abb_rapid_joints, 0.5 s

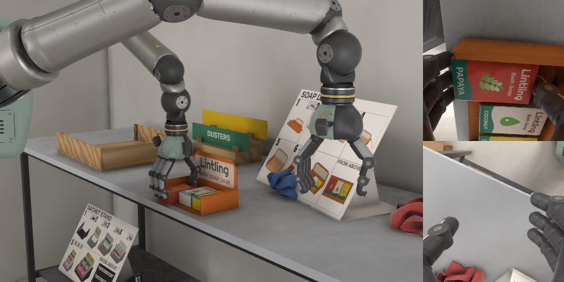R joints 122 38 -140 63 -77 35 -28, 619 -460 172, -1 -1 -100, -71 71 0, 79, tips 0 -49 145, 23 48 147, 0 48 147, -23 47 147. L joints 111 20 -126 105 -58 12 8, 506 104 30, 0 0 -100, 96 27 0, 81, tips 0 50 145, 23 -49 147, 0 -49 147, -23 -49 147. Torso joints 681. Base. Camera 35 -1355 453, 36 91 -19, 93 -36 0
T_ROB_R: MoveAbsJ [122.4,38.4,-140.0,62.5,-76.7,34.6,-28.0], vmax, fine, tool0;
T_ROB_R: g_MoveTo 79.5;
T_ROB_R: Set_thumb [0.0,-49.3,144.8];
T_ROB_R: Set_index [23.0,47.9,146.7];
T_ROB_R: Set_middle [0.0,47.9,146.7];
T_ROB_R: Set_ring [-23.0,47.4,146.7];
T_ROB_L: MoveAbsJ [111.3,19.6,-126.0,104.5,-57.8,12.3,8.0], vmax, fine, tool0;
T_ROB_L: g_MoveTo 80.6;
T_ROB_L: Set_thumb [0.0,49.6,145.1];
T_ROB_L: Set_index [23.0,-48.8,146.7];
T_ROB_L: Set_middle [0.0,-48.7,146.7];
T_ROB_L: Set_ring [-23.0,-48.6,146.9];
Set_torso [680.9];
Set_base [0.0,0.0,0.0];

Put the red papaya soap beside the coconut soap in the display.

T_ROB_R: g_MoveTo 80.3;
T_ROB_R: Set_thumb [0.0,-49.4,144.7];
T_ROB_R: Set_index [23.0,47.7,146.7];
T_ROB_R: Set_middle [0.0,47.8,146.6];
T_ROB_R: Set_ring [-23.0,47.9,146.6];
T_ROB_L: MoveAbsJ [111.3,19.7,-126.0,104.7,-57.8,12.1,8.0], vmax, fine, tool0;
T_ROB_L: g_MoveTo 94.0;
T_ROB_L: Set_thumb [0.0,58.9,145.0];
T_ROB_L: Set_index [23.0,-56.5,146.6];
T_ROB_L: Set_middle [0.0,-56.4,146.6];
T_ROB_L: Set_ring [-23.0,-56.2,146.8];
